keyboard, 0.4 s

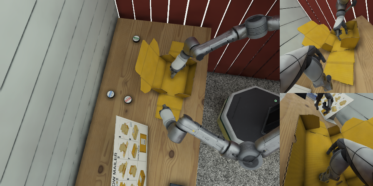R 147 1370 614, 0 100 0, -76 0 -65, 48, tips 11 6 133, 16 94 134, 7 47 80, -11 43 71. L 70 1315 319, -2 98 17, 40 17 -90, 31, tips 14 -17 123, 17 -82 124, 7 -47 80, -11 -43 72. Base. Camera 1388, -7 94 33, 100 7 0

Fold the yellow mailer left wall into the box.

R> x15 thumb 1 1 0 L> a4 f43 s7 i1 l1 x6 thumb 1 -4 -1 index 0 4 0
